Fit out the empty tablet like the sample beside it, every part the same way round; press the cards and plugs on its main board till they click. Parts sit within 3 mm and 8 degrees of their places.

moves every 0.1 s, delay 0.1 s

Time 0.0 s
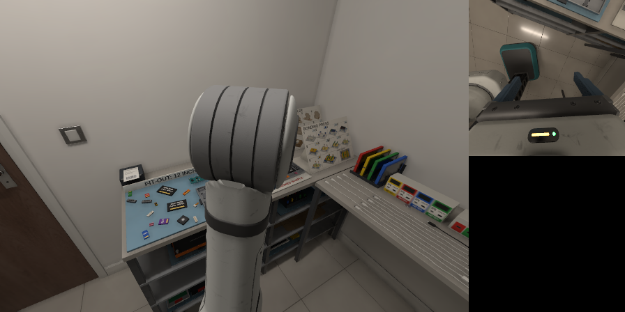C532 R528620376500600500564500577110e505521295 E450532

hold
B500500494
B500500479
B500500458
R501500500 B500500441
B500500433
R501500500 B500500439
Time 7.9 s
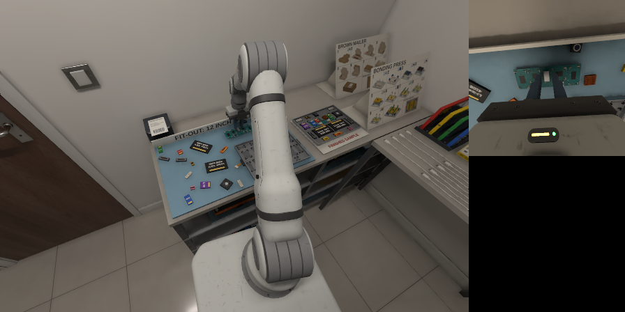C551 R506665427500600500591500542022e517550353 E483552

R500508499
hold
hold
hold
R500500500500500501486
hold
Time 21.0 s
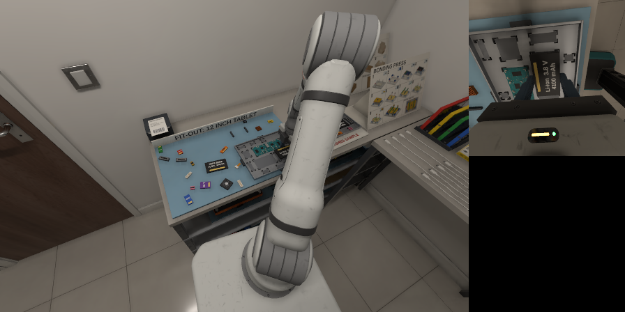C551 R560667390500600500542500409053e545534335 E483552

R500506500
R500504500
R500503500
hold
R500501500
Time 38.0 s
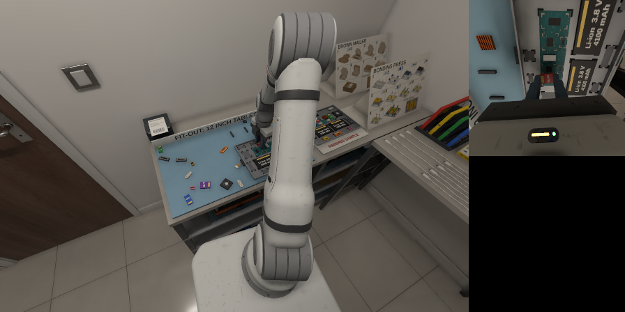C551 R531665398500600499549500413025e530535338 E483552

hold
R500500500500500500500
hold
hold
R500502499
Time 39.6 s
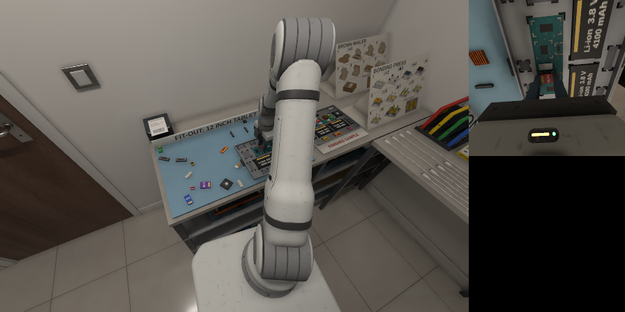C551 R534669398500600500542500409025e531537341 E483552

hold
hold
hold
R500491499
R499482499
R492480498500500500503
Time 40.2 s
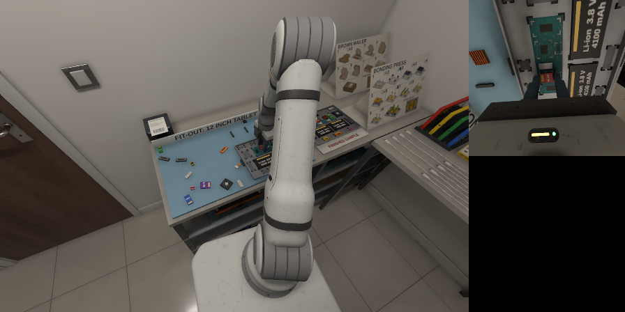C551 R534667398500600500542500409030e531537340 E483552

R483486496500499500503
R470494492500498500503
R459497488500498500500
R450500485500498500500
R446500485500497500500
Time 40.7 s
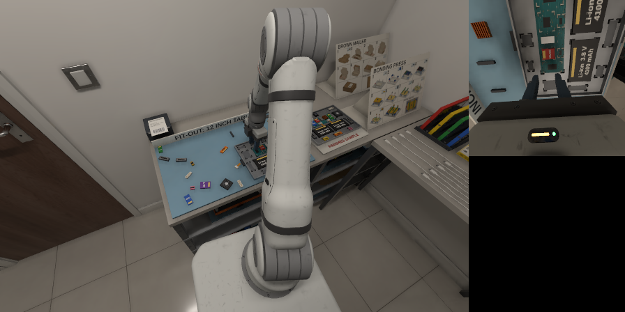C551 R523662395500600500544500410033e526532335 E483552

R445500485500497500500
R445500485500497501500
R445500484500497501500
R445500484
R445500484500498500500
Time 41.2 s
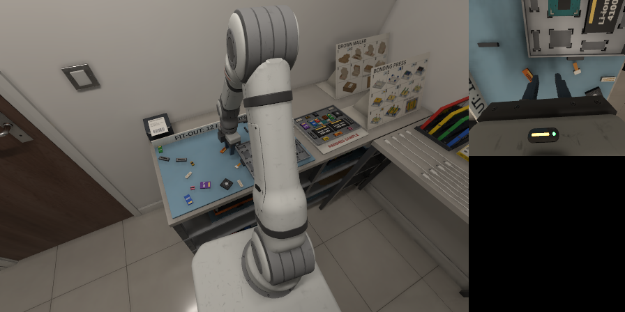C551 R493663387500600500549500413033e512531331 E483552

R445500485500497500500
R445501485500497501500
R446501485500497501500
R451505486
R457508488500498500500
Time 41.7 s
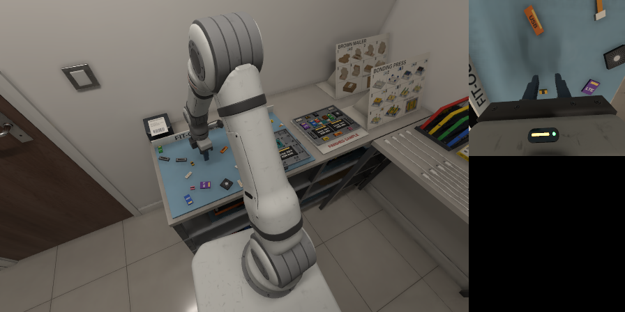C551 R466663379500600500553500415033e498533328 E483552

R469510491
R480509494
R491506497499499501500
hold
R500500500
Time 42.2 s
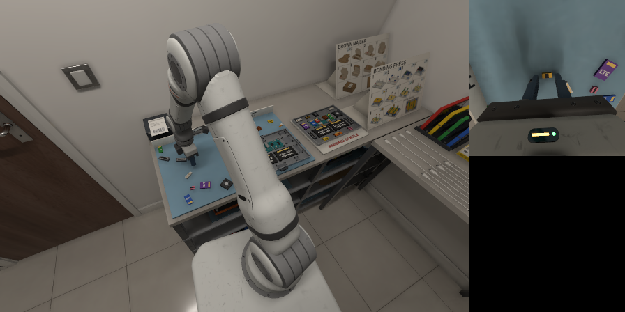C551 R454667375500600500554499416033e490536328 E483552

hold
R500500500
R500503500
R501508500
R501510499
R501508500
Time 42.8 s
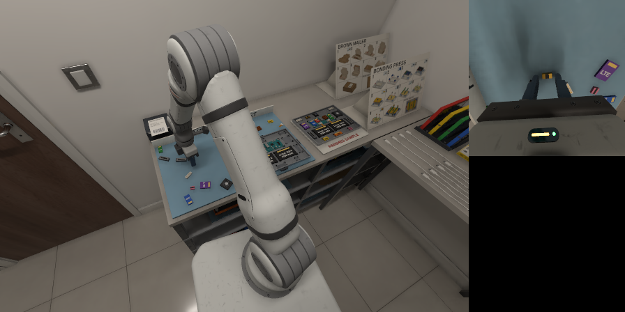C551 R454668375500600499554500416033e489537329 E483552

R500504500501499500500
hold
hold
hold
R500499500500500500483
hold
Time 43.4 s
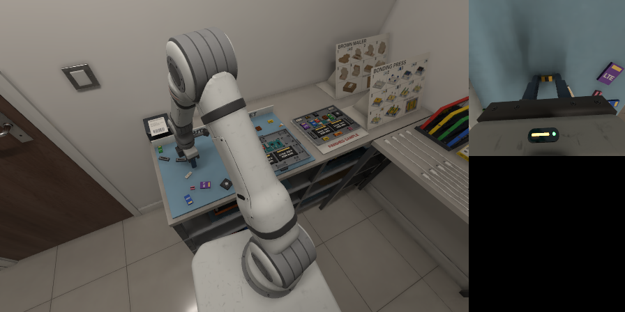C551 R454671375500600500555500417033e489538329 E483552

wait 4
R500500500500500500494
hold
hold
R500488500
R502476500
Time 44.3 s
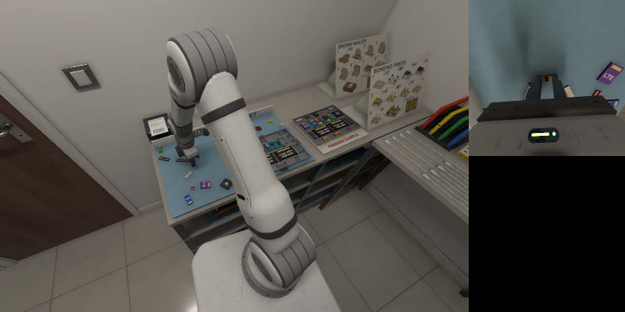C551 R454671375500600500555500417021e489538329 E483552

R508474503500496500500
R517482507500490500500
R530492513499482500500
R541496517500476500500
R550499521500471500500
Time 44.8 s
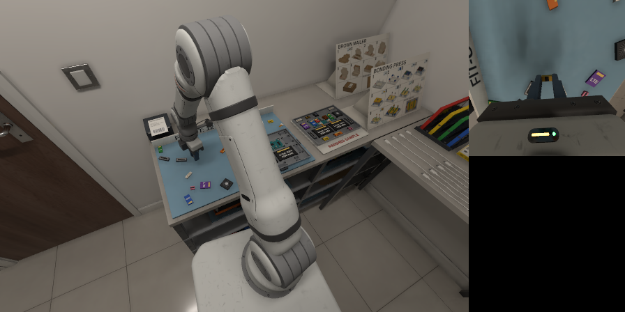C551 R461662378500600500565500424021e495533326 E483552

R554500523500468499500
R555500524500467499500
R556500524500467499500
R556500524500467500500
R556500523500466500500
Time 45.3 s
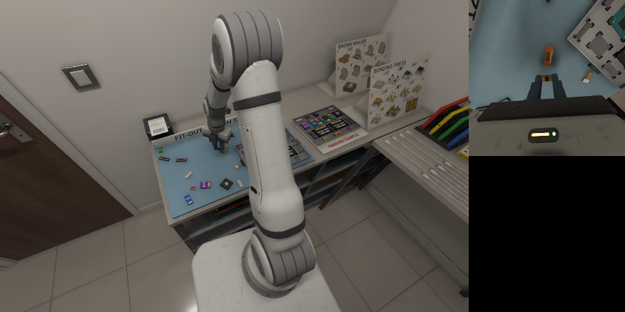C551 R486661390500600500595500468021e508532332 E483552

R555501523501466499500
R554501523501467499500
R550505522500470499500
R543507519500474500500
R531510513500481500500
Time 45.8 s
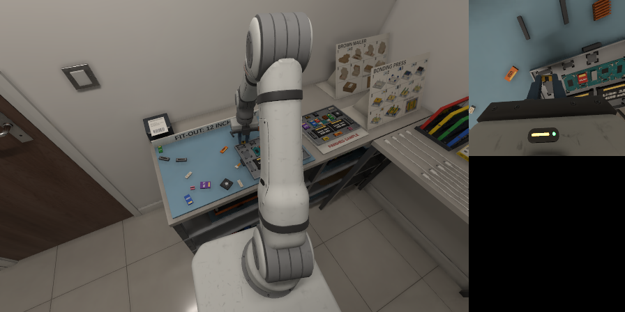C551 R511662400500600500598501519021e521535338 E483552

R520509508501488499500
R510506504501494499500
hold
hold
R500499500500500500500
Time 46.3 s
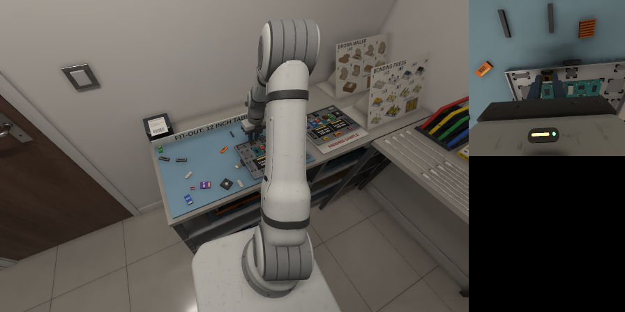C551 R523666405500600500591500542021e526538342 E483552

hold
R500502500
R500506500
R500509500
R500508500
R500505500
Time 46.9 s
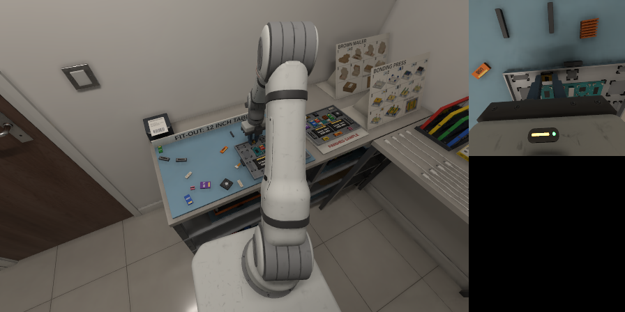C551 R523668405500600500591500542021e526539343 E483552

R500504500
R500503500
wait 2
R500500500500500500510
R500500500500500500505
hold
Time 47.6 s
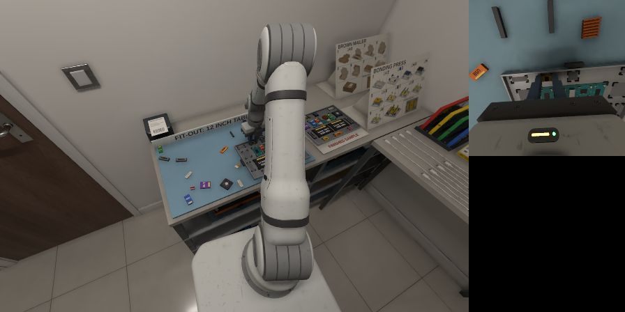C551 R523670406500600500591500542021e526540345 E483552

hold
hold
hold
R500491500
R499482499500500500512
R492479497500501500500
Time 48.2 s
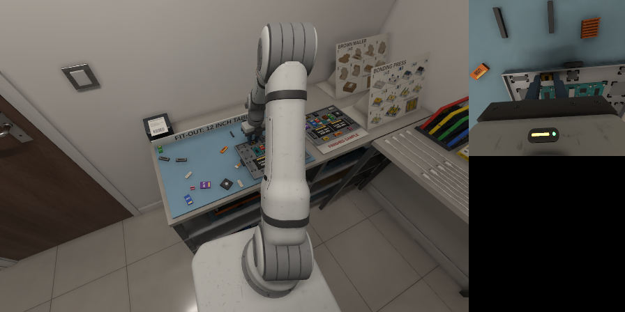C551 R523668405500600500591500542026e526540344 E483552

R483486494500502500524
R469493491500504500500
R457498488500505500515
R448499485500507500500
R445500484500507500500
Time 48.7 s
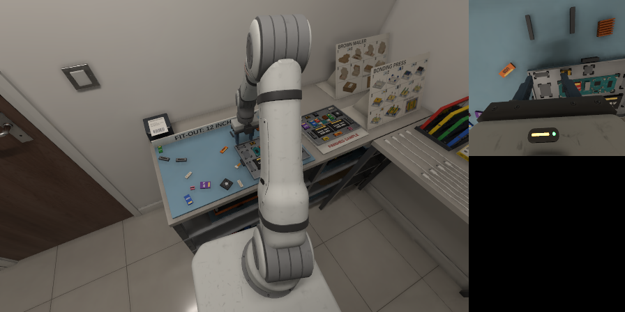C551 R509663401500600500593500537058e520536339 E483552

R444500483500507501500
R443500482499507501500
R443500482499508501500
R443500483500508500500
R443500483500507500500
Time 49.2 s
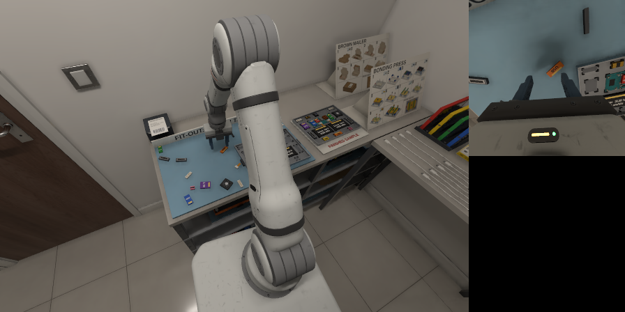C551 R481663393500600500597500524058e506535335 E483552

R443500483500507501500
R443500483500507501500
R444501483500507501500
R448505485500507500500
R456509487500506500500
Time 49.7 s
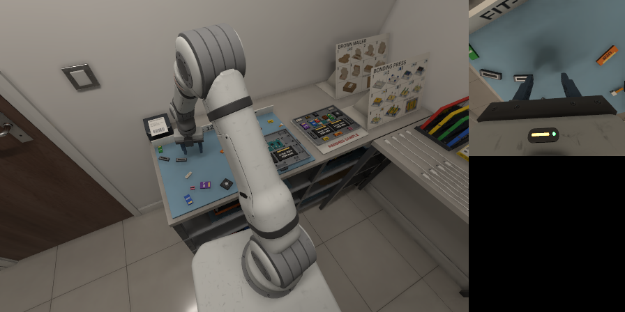C551 R453663384500600500599500512058e492537331 E483552

R468510491500504501500
R479509494500502501500
R490506497
hold
hold
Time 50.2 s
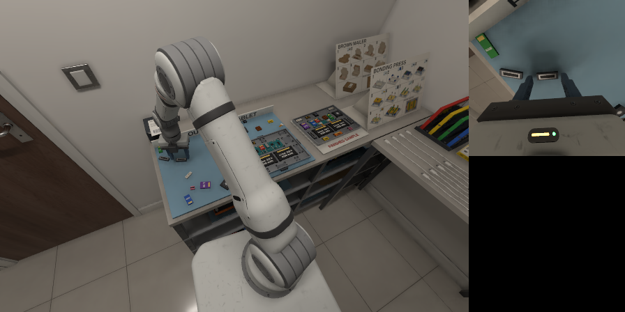C551 R441667380500600500600500507058e483542330 E483552

hold
hold
R501505500
R501509499
R501510499
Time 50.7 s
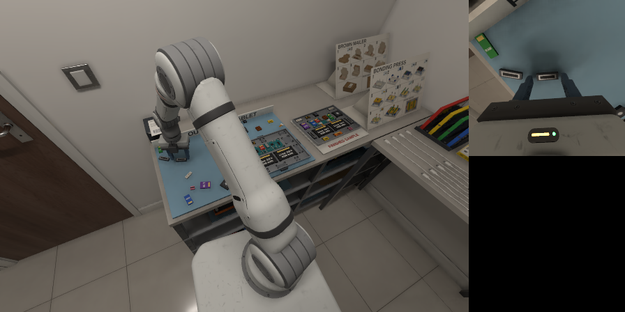C551 R441668380500600500600500507058e483542330 E483552

R500506500
hold
hold
R500500500500500500484
hold
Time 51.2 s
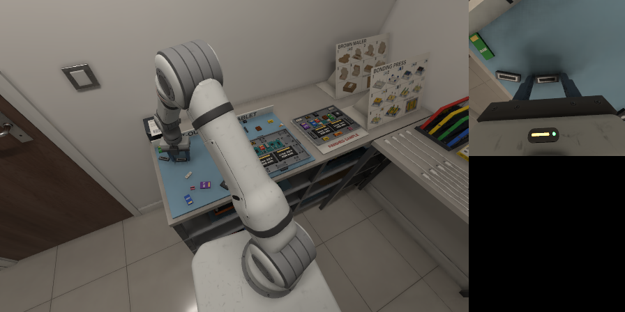C551 R441671380500600500600500507058e482543331 E483552

hold
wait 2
R501499500500500500494
hold
hold
R500500499
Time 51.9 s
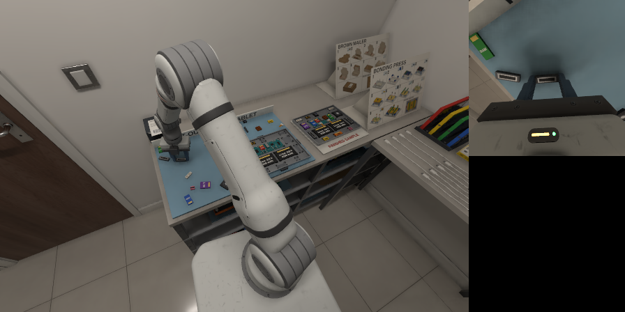C551 R441670380500600500600500507047e482543331 E483552

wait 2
R500488500
R501476500500501500500
R509474499500504500500
R519482498500509500500
R534491496499515500500
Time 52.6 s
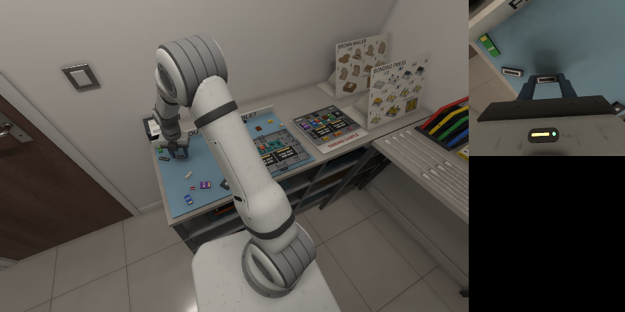C551 R442664380500600500600500505047e485540329 E483552

R546496494500520500500
R557499493500524500500
R561500493500527500500
R563500493500528499500
R563500492500528499500
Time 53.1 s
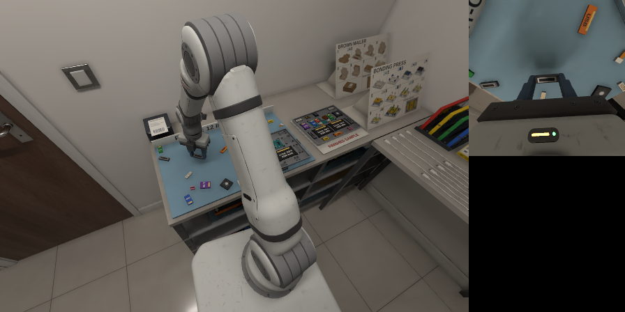C551 R465661378499600500595501470047e498532326 E483552

R563500492500527499500
R563500492500528500500
R563500493500528500500
R562501493500527499500
R557504493499524499500
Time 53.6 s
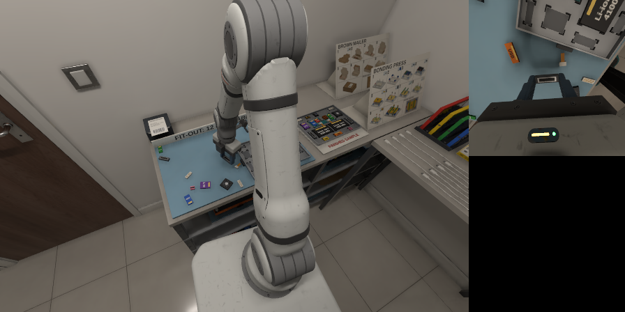C551 R497661374499600500570501429047e513526323 E483552

R549508494500521499500
R536509496500516499500
R523509497500510499500
R511506499500505500500
hold
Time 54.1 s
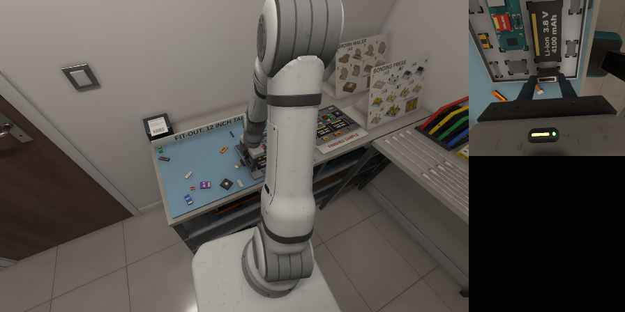C551 R518665372500600500544500410047e523526325 E483552

hold
hold
hold
hold
R500504500
R500508500
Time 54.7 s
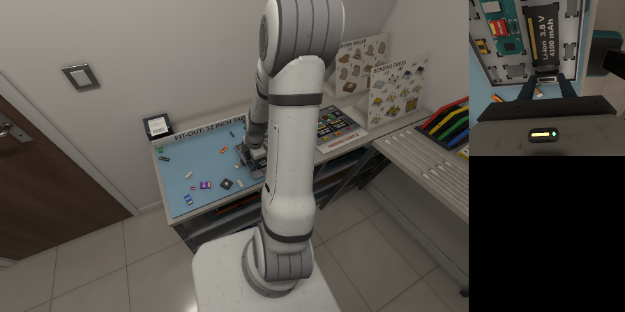C551 R520666372500600500542500409047e524526325 E483552

R501509500
R500506500
R500504499
R500504500
hold
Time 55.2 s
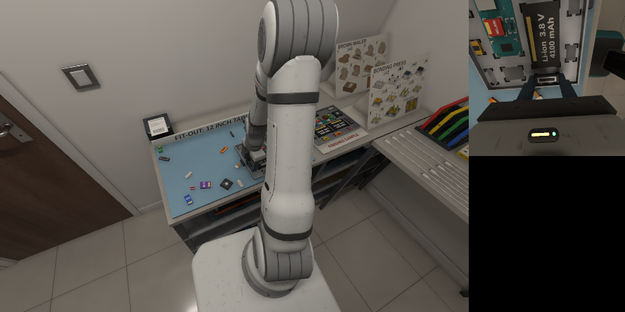C551 R520669372500600500542500409047e524528328 E483552

R500501500
hold
hold
R500500500500500500510
R500500500500500500505
hold
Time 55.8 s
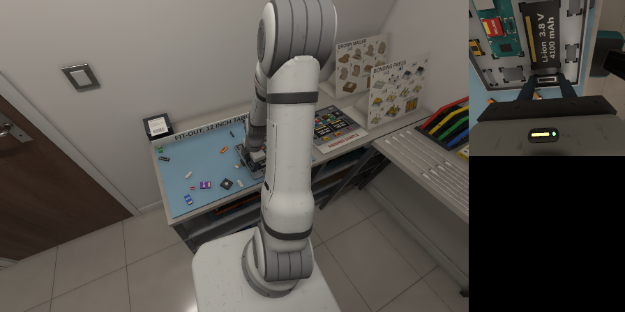C551 R520669372500600500542500409047e524528329 E483552

hold
hold
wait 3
R500490500
R498481499500500500490
R492480496500502500489
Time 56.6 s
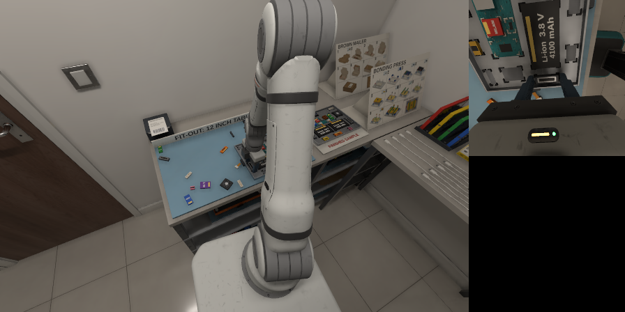C551 R520669371500600500542500409052e524527328 E483552

R483487491500504500488
R469494486500506500500
R457497480500509500500
R449499476500511500500
R445500474500512500500
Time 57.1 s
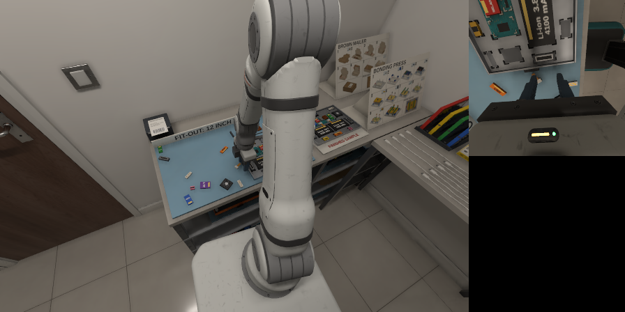C551 R508662366500600500535500406040e519524320 E483552

R443501473500512501500
R443502473500512501500
R448505476499511501500
R455508479499509500500
R467511485500507500500
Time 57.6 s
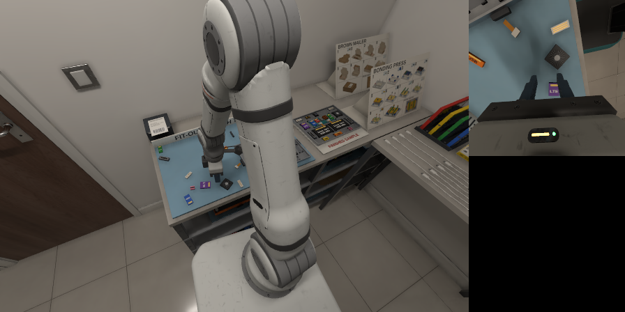C551 R484663354500600500517500401040e505523314 E483552

R479510490500505501500
R490507495
hold
hold
hold
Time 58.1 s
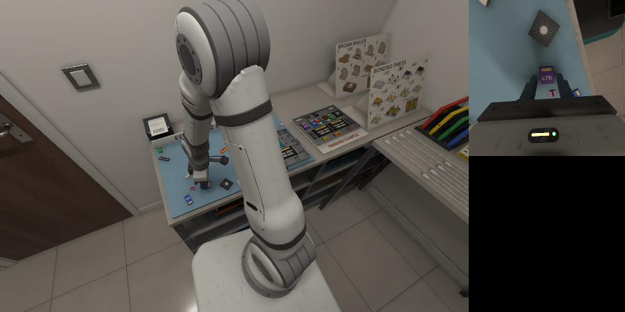C551 R472667348500600500508500400040e498526315 E483552

R500505500
R500510500
R501511499
R501507500
hold
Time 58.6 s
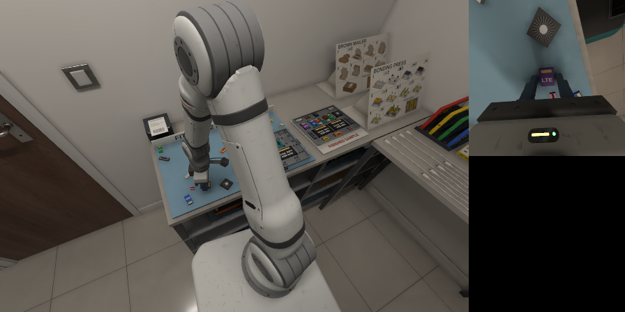C551 R472670348500600500508500400040e497527317 E483552

hold
hold
R500500500500500500484
hold
hold
hold
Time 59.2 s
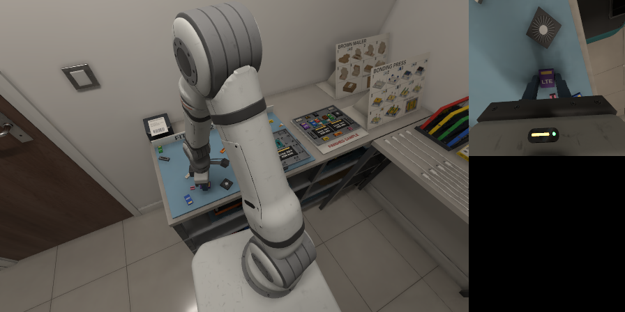C551 R472671348500600500508500400030e496528317 E483552

hold
R500499500500500500494
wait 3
R500488499
R501477500500499500500
R505474504500494500500
R511482510500486500500
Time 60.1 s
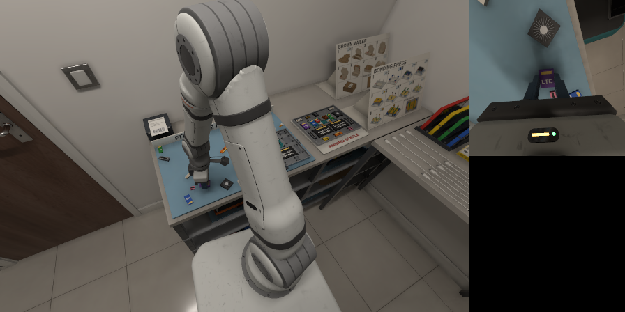C551 R472666348500600500508500400029e499525314 E483552

R519491518500476500500
R526496524500467500500
R531499529500461499500
R534501532500457499500
R535501532501455500500
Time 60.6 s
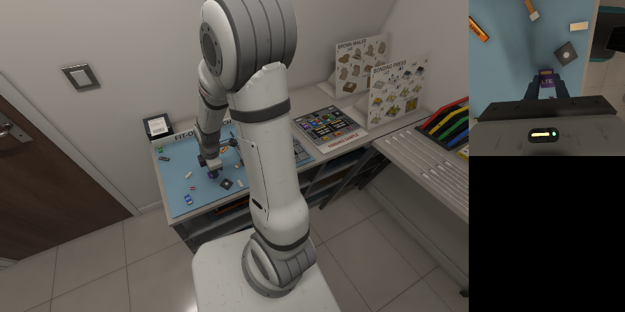C551 R482661358500600499549500413029e506524315 E483552

R536500532501455500500
R535499532501455500500
R535500532500455499500
R535500532500455499500
R535502531500455499500
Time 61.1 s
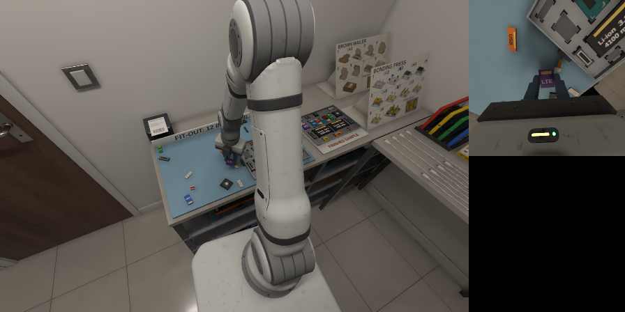C551 R497662372499600500593501465029e514526323 E483552

R532504529501459500500
R528508525500465500500
R520509518500474500500
R513509512500483499500
R506506506501491499500
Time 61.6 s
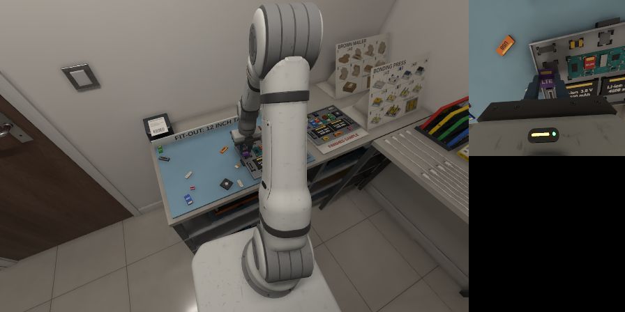C551 R514664387499600499594501535029e521531333 E483552

hold
hold
hold
hold
R500504499
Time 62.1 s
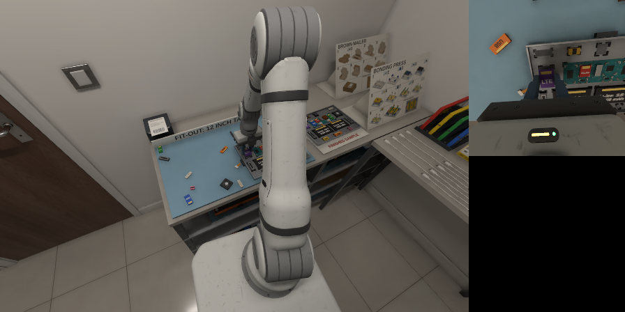C551 R515666389500600500591500542029e522532334 E483552

R500508499
R500509500
R500506501
R500504500
R500503500
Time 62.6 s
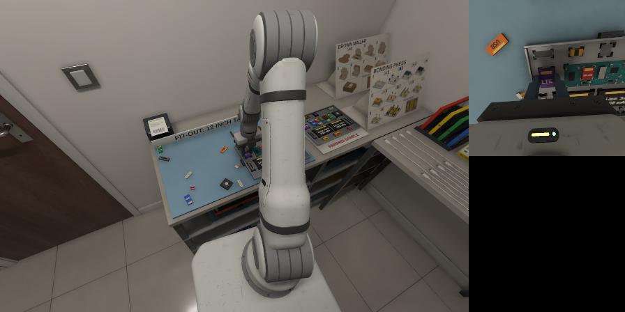C551 R515669389500600500591500542029e521533336 E483552

R500502500
R500501500
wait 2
R500500499500500500510
R500500499500500500505
hold
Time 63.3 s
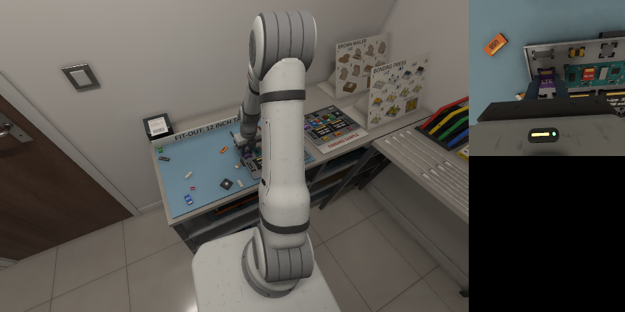C551 R515670389500600500591500542030e521534337 E483552

hold
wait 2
R500489500
R499480500500500500510
R493479497500498500500
R485486493500496500500
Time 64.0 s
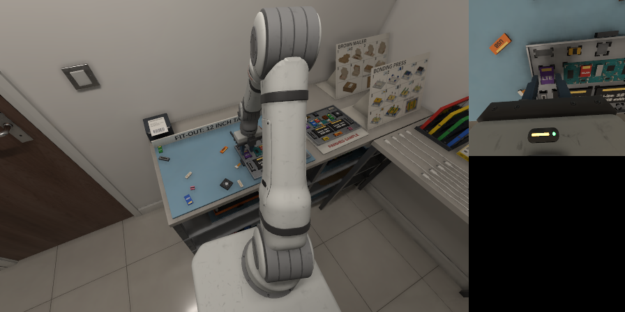C551 R515665389500600500591500542035e521532334 E483552

R472493488500493500500
R463497483500490500500
R455500479500488500500
R451501478500487501500
R449500478500486501500
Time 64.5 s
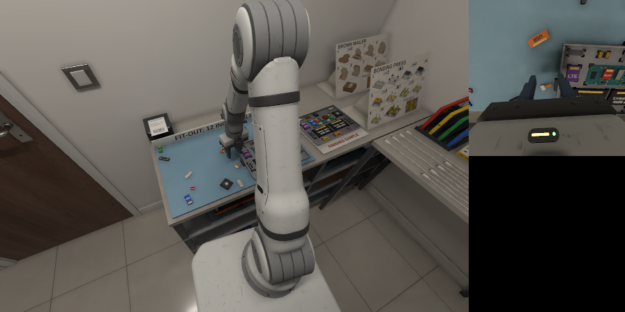C551 R498663381501600500583500556044e515529328 E483552

R449499477500486500500
R449499477500487500500
R449500477499487501500
R450501477499487501500
R450502477500487500500
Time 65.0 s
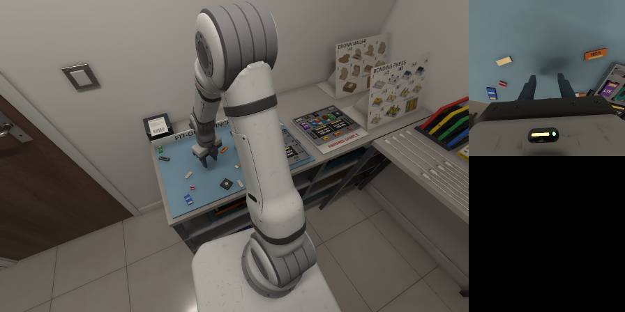C551 R473663369500600500568500574044e502528323 E483552

R454505479500488500500
R461508482500489501500
R472510488499492501500
R482510492500495501500
R491506496
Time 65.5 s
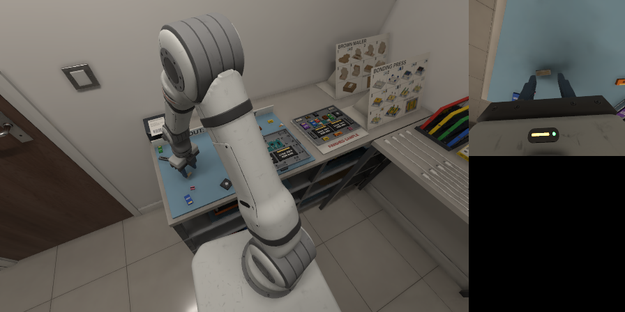C551 R454666360500600500553500585044e491531320 E483552

R497502499500499500500
hold
R500500500
hold
R500503500
R501508500
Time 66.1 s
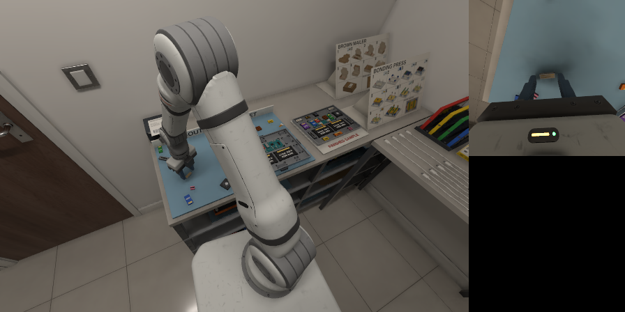C551 R452667360500600500552500585044e489532320 E483552

R501510500
R501508500
hold
R500501500
hold
